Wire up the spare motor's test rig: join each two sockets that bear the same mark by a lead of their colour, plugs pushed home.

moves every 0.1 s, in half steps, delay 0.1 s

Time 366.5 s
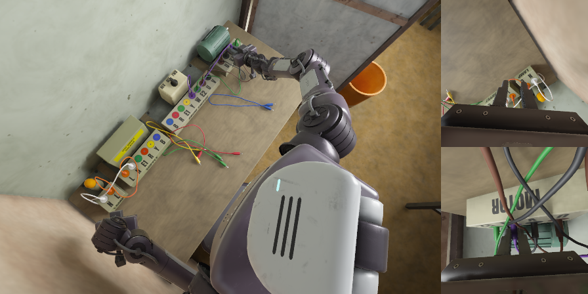C575 R527763441448549570420500440011e577666355 L431725243483598512403485483023e511700189

R502504497
R501500498
R501498498
hold
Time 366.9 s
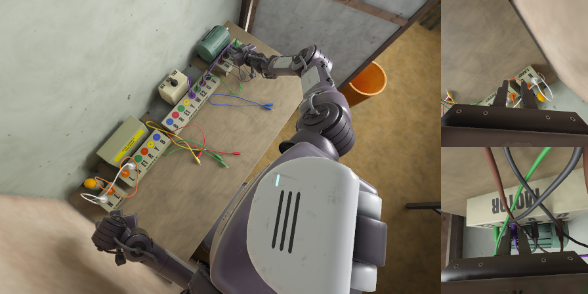C575 R527763441448551569420500440011e578664356 L431724244483598512403485483023e511701189

R501496498
hold
hold
R501496498500500500513
hold
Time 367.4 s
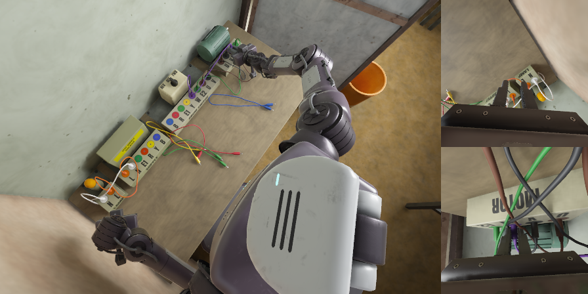C575 R527763441448552568420500439011e579664356 L431724244483598512403485483023e511700189

hold
hold
hold
R499504494500500500500
R503500490
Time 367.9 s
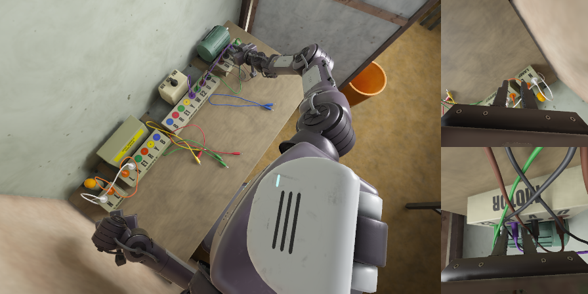C575 R527762441448551569420500440024e579663356 L431724243483598512403485483023e511700189

R510488480
R516476462498500496500
R520464437493500492500e555424517
R516460419487496485500
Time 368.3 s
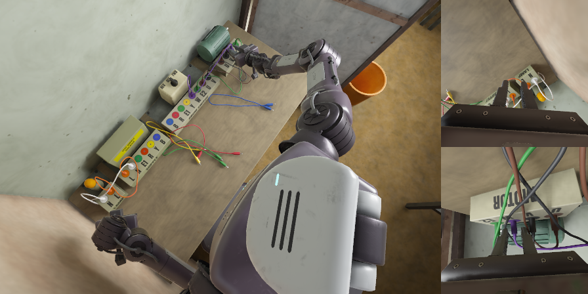C575 R529758435450553568420501440024e587653358 L431724244483598512403485483023e511700189

R505460408477490475500
R490464402469486469500
R480468404465482466500
R476476403463482466500
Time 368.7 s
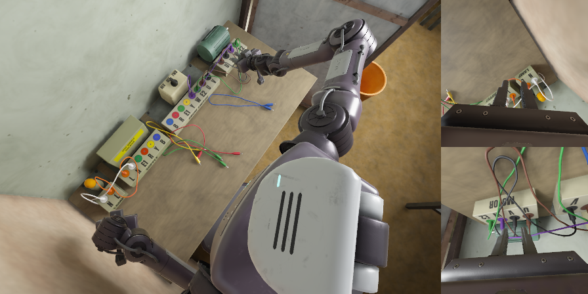C575 R529750415458574553425505434024e600636357 L431724243483598512403485483023e511700189

R472482398461486468500
R471486393463490469500
R471490387465496470500
R470496384466500472500
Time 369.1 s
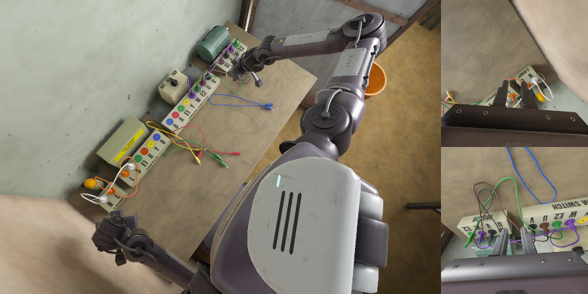C575 R523745393474593526433502426024e598635359 L431724243483598512403485483023e511700189

R470498381468504473500e435514526
R471502380471506473500
R471506383476506472500
R474512379478504473506
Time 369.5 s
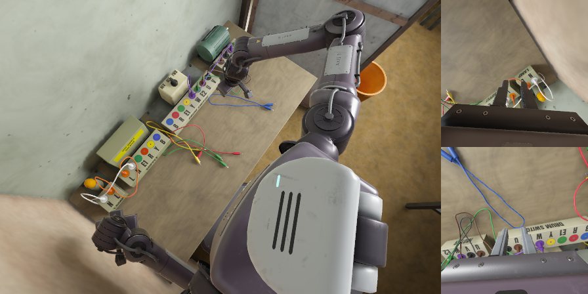C575 R517745367494600505431499427024e583639363 L431724243483598512403485483023e511700189

R477516379479502474500
R481524380482498474500
R487532382484494475500e402538493
R490540384484490478500e404540484
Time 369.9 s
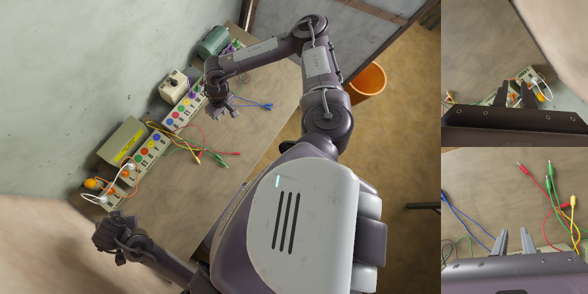C575 R512749341514599490432502427030e562647364 L431724243483598512403485483023e511700189

R491546387484488478500
R492544396481490478500
R490538407477494480500e418536462
R492532431478496483500e427516467
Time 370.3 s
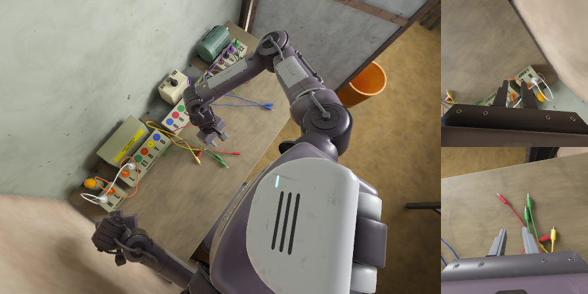C575 R510758317532593479438504422030e543657356 L431724243483598512403485483023e511700189

R494524455483498487500e439504474
R498516476490498493500e467500485
Re486500495
R501502498
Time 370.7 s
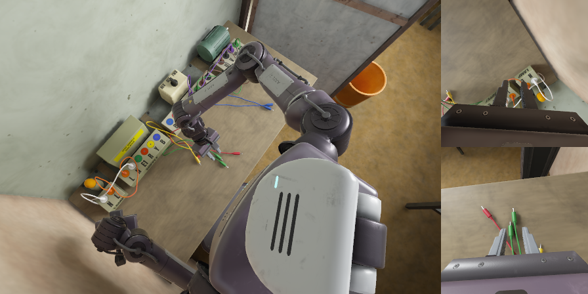C575 R509763308540587470440501420030e534658352 L430724243483598512403485483023e511700189

hold
hold
R501502498
R502504497500500500491
R510506493
